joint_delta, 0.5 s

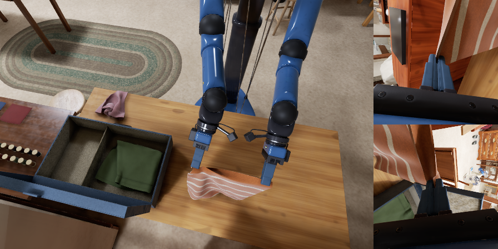R joints -13 66 29 -18 -52 111, 891 -80 451, 72 -8 -69, 69 0 72, 4. L joints -6 55 49 -6 -51 97, 892 150 451, 80 0 -60, -60 0 -80, 3. Torso joints 841. Base. Camera 1132 -40 1170, -46 -13 -88, -25 97 -1

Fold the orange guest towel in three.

R496396644517441482496 L497415591495487506498 B500500500
